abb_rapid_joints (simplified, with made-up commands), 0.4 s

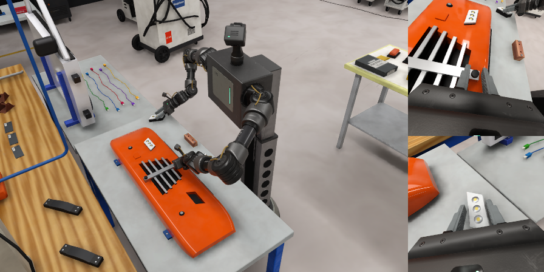R joints -23 71 -50 119 55 -37 -124, 353 -511 23, 80 -25 -55, -30 -95 0, 47. L joints 78 39 -119 116 -8 -8 -114, 434 46 104, 11 -79 -60, -99 -13 0, 26. Torso joints 813. Base. Camera 850 1315 1344, -32 -71 -63, -89 45 -4
T_ROB_R: MoveAbsJ [-22.7,71.2,-49.8,118.8,54.5,-36.7,-123.9], v10, fine, tool0;
T_ROB_R: g_MoveTo 46.6;
T_ROB_L: MoveAbsJ [78.3,38.6,-118.7,116.4,-7.6,-7.5,-113.8], v10, fine, tool0;
T_ROB_L: g_MoveTo 25.6;
Set_torso [813.1];
Set_base [0.0,0.0,0.0];

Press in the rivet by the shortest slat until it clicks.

T_ROB_R: MoveAbsJ [-22.7,71.2,-49.8,118.7,54.4,-36.7,-123.9], v10, fine, tool0;
T_ROB_R: g_MoveTo 0.0;
T_ROB_L: MoveAbsJ [78.6,38.6,-118.5,116.7,-7.8,-7.6,-113.5], v10, fine, tool0;
T_ROB_L: g_MoveTo 35.9;
